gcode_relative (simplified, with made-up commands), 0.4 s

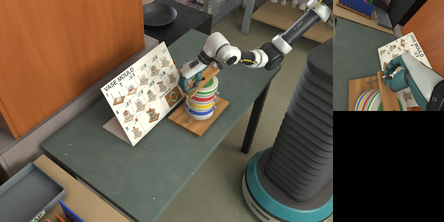R 587 -361 230, 0 1 -100, 92 -39 0, 8, tips 13 34 122, 23 54 123, 6 60 123, -10 42 57, -22 42 51. Base. Camera 1291 367 1148, -43 -54 -72, -79 62 0

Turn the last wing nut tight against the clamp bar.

G91 G1 X0.9 Y0.0 Z0.0 A-0.2 B-0.1 C-33.1 S0.3
M100 (thumb) 1.1 1.8 -0.8
M100 (index) 0.4 0.1 0.6
M100 (middle) 0.4 -4.2 -2.6
M100 (ring) 0.4 0.9 -1.1
